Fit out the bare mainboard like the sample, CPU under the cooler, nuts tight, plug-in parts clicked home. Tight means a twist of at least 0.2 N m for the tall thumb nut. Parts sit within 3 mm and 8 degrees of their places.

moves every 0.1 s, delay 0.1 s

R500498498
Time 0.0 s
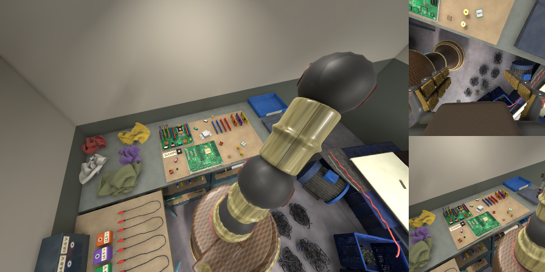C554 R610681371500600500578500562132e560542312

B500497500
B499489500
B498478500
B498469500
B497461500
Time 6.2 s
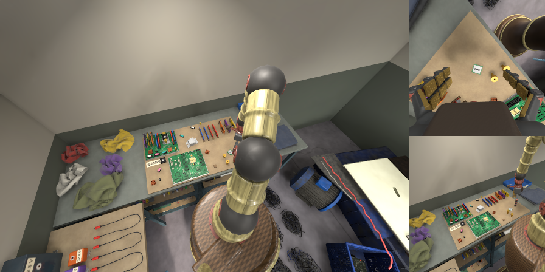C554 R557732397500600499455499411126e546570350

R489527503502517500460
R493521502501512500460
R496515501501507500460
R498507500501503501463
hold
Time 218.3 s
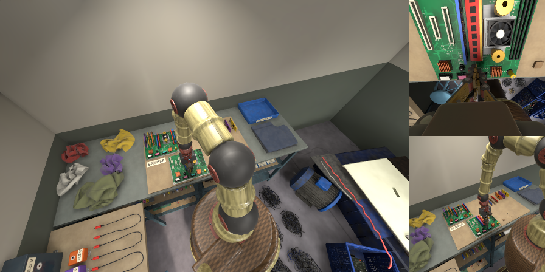C554 R478745358505598483595500530000e491578341

R498500510
R498498510
R497498510
R497498510
R497499510
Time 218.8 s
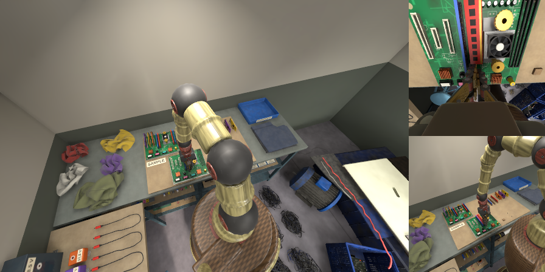C554 R476747363505598483595500530000e490580343

R497499510
R498499509
hold
hold
hold
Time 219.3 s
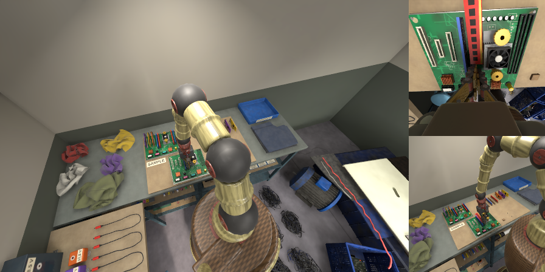C554 R475747367505598483595500530000e490581345

R501498498
R501495498
R501486498
R501475499
R501467500500498500500
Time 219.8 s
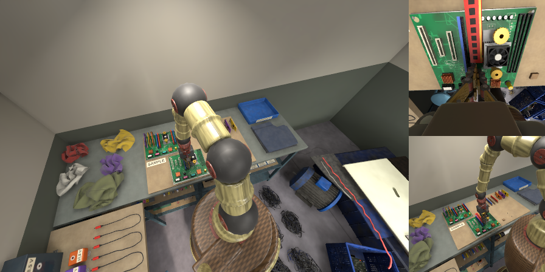C554 R475745367505598483595500530000e491579344

R500465501500493501540
R498472505500483502540
R496481510500473503540
R495491512500467503540
R495496513500464503540
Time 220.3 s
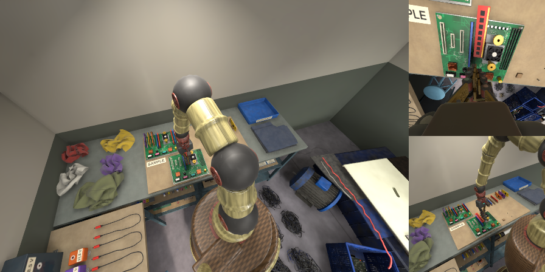C553 R474731370506599485586502551003e493569338

R496499513499464503500
R496500512499465503500
R496500512500465503500
R496500513500464503500
R496500513499464503500
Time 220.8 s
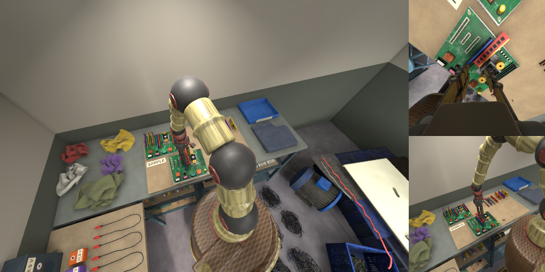C554 R472730376509599489538507592043e492571339

R496500512499464502500
R495500512499465502500
R495500512499465501500
R496500513499464501500
R496500513499464501500
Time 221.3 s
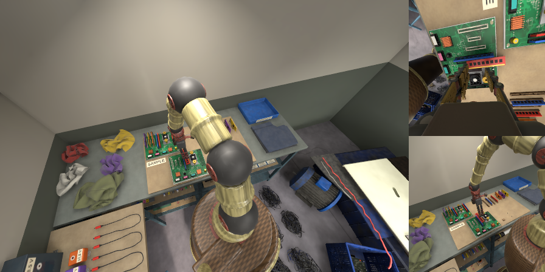C554 R469731383511599493475510596043e489573341

R496500512499465501500
R496500512498465500500
R495499512498464500500
R495500512498464499500
R496500512498465499500
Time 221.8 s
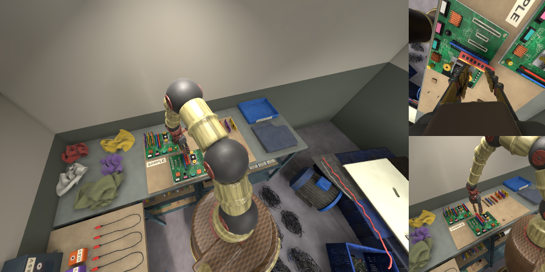C554 R466732390514599497422512561043e487575343

R496500513498465499500
R496500513498465499500
R496503512497465498500
R496506511497467498500
R496510510498471498500
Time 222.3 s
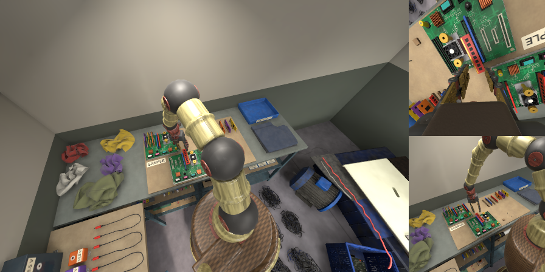C554 R464733397516599502401516502043e484578345

R498512507499480499500
R499512503499489500500
R500507500500496500500
hold
hold
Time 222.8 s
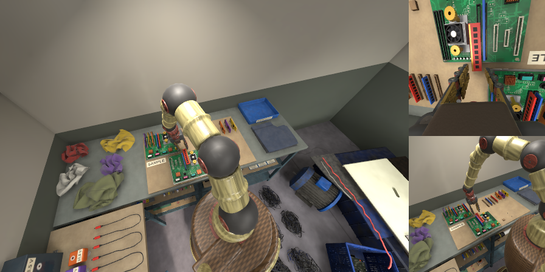C554 R462739400517598504406518470043e482583347

hold
R503505500501500502500
R504511501501500503500
R505512500
R503509501501500502500
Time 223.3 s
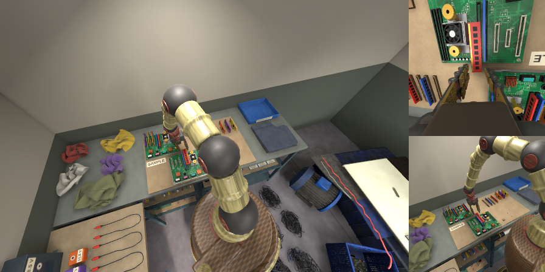C554 R463743400515599505406516471043e483585349

R503508500
R503507499
R502504500
hold
hold
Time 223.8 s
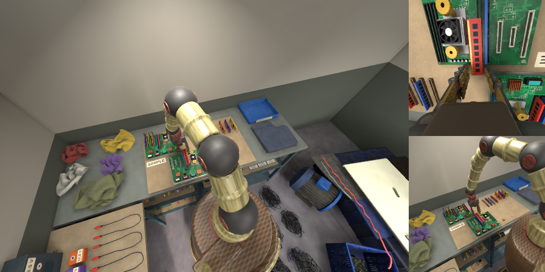C554 R464746400514599506406515471043e483587350

R501498499500501500460
R501498499500501500460
R501498499500500500460
hold
hold
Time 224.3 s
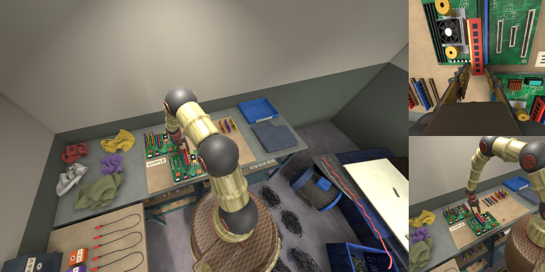C554 R464746400514599506405515471043e483588350

R501498499500500500460
hold
hold
hold
hold
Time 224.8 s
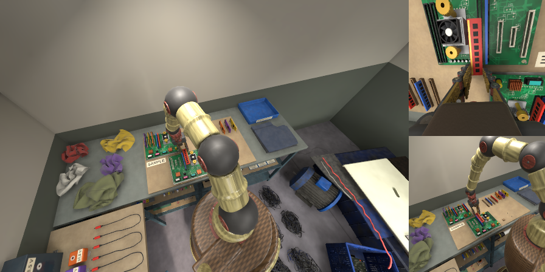C554 R464746400514599506406515471030e483587350

hold
hold
hold
hold
R501490499
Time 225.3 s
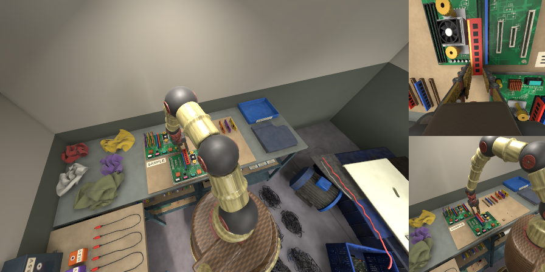C554 R464746400514599506405515471030e483587350

R500481499
R500473500
R501472499500501500500
R502468501500505502500
R504468502500511504500
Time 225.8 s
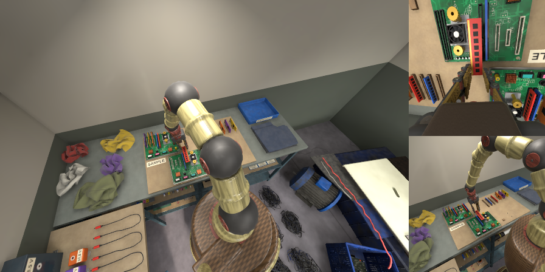C554 R464736400514599506405515472030e485581347

R507475505499521508500
R510486506498529511500
R511493508497533512500
R511495508496534512500
R511496507495534511500
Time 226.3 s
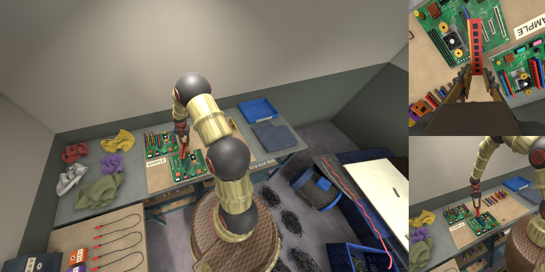C554 R467727403499600501401499517030e494573347

R511495507494534511500
R511495506492534510500
R510495506491533510500
R510496506490533509500
R510496507489533509500
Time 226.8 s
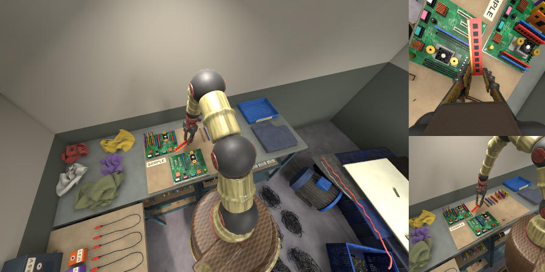C554 R472726407478597494431489571030e505573351

R510495507487532509500
R510495506485531508500
R510495506484531508500
R510495506483531507500
R510495506482530507500
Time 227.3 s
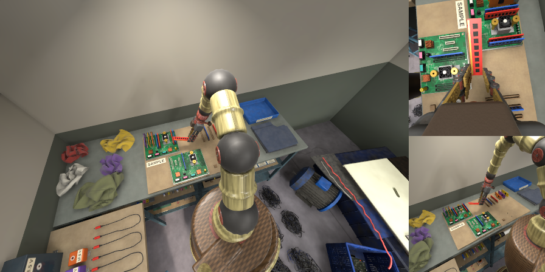C554 R477724411459591488483505598030e515576357

R510495505481529506500
R510495506480529506500
R510495506478528506500
R510496506477527506500
R510495506476526505500
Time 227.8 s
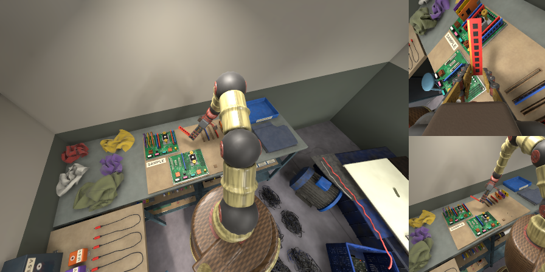C554 R482722415442579482531542586030e524582363

R510495506475525504500
R509495506474524504500
R509495505473523504500
R510495505473523504500
R511495506472522503500
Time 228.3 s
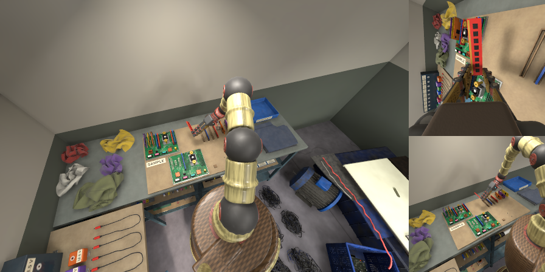C554 R487721419428565477555575537030e533591370

R510494506470520503500
R509494506469519503500
R509495506469518503500
R510495506468516503500
R510495506468515503500
